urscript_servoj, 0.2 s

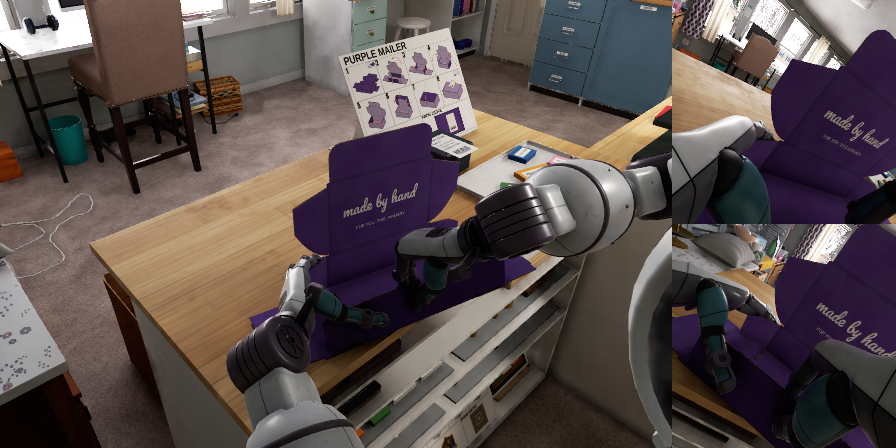R joints 56 40 -71 136 12 -100 80, 489 -50 51, 6 0 -100, 100 -6 6, 0, tips 23 51 152, 30 70 155, 6 67 154. L joints 17 21 -12 112 69 -55 29, 576 21 52, -15 -90 -41, -99 15 3, 119, tips 25 32 141, 30 -146 142, 7 -147 143. Torso joints 532. Base. Camera 99 492 652, 61 -56 -57, -68 -74 0
servoj([0.9707, 0.6976, -1.2473, 2.3808, 0.2008, -1.7462, 1.3948]) # right
rq_move(255) # right
set_thumb([0.023, 0.051, 0.152]) # right
set_index([0.030, 0.070, 0.155]) # right
set_middle([0.006, 0.067, 0.154]) # right
servoj([0.3022, 0.3715, -0.2137, 1.9587, 1.2120, -0.9614, 0.5010]) # left
rq_move(0) # left
set_thumb([0.025, 0.032, 0.141]) # left
set_index([0.030, -0.146, 0.142]) # left
set_middle([0.007, -0.147, 0.143]) # left
set_torso([0.532])
set_base([0.000, 0.000, 0.0000])

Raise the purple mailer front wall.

servoj([0.9721, 0.6998, -1.2481, 2.3840, 0.1951, -1.7457, 1.3934]) # right
set_thumb([0.024, 0.072, 0.144]) # right
set_index([0.029, 0.050, 0.146]) # right
set_middle([0.006, 0.063, 0.153]) # right
servoj([0.3011, 0.3736, -0.2125, 1.9636, 1.2118, -0.9621, 0.5041]) # left
set_thumb([0.021, 0.032, 0.141]) # left
set_middle([0.006, -0.147, 0.143]) # left
